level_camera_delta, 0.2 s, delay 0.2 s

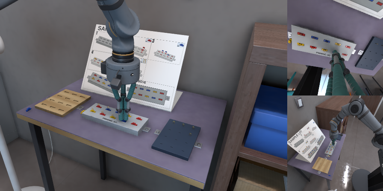R -51 402 612, 0 100 0, 82 0 57, 2. Base. Camera 441, 2 46 89, 100 -4 0

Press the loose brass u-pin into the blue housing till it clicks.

R500500500500500500511
